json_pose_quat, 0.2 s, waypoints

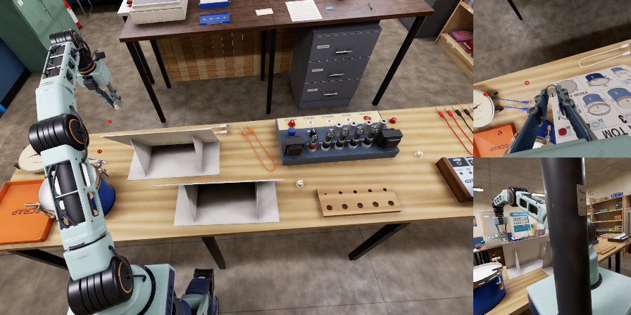R 709 151 290, 16 -1 -99, -1 -100 1, 21. Base. Camera -71 -344 945, 57 2 -82, -5 -100 -6
{"arm": {"position": [0.709, 0.151, 0.290], "rotation": [0.006, 0.997, -0.003, 0.078], "gripper": 0.021}, "base": [0.000, 0.000, 0.000]}

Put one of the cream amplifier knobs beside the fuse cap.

{"arm": {"position": [0.708, 0.151, 0.290], "rotation": [0.005, 0.997, -0.003, 0.078], "gripper": 0.013}, "base": [-0.015, -0.031, 0.001]}
